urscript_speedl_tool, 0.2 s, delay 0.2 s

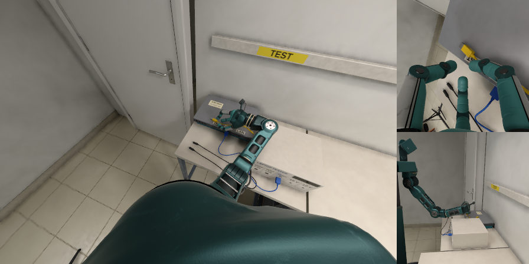R 123 562 467, -61 67 43, 55 74 -39, 24, tips 0 -20 152, 18 10 152, -18 10 152. Base. Head -17 55. Camera 1467, 0 82 57, 100 0 0

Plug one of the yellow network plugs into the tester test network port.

speedl(in_tool([0.029, -0.016, 0.053, 0.00, 0.00, 0.00]), a=5)
rq_move(213)
set_thumb([0.000, 0.000, 0.000])
set_index([0.000, 0.000, 0.000])
set_middle([0.000, 0.000, 0.000])
set_base([0.000, 0.000, 0.00])
set_head([0.00, 0.00])
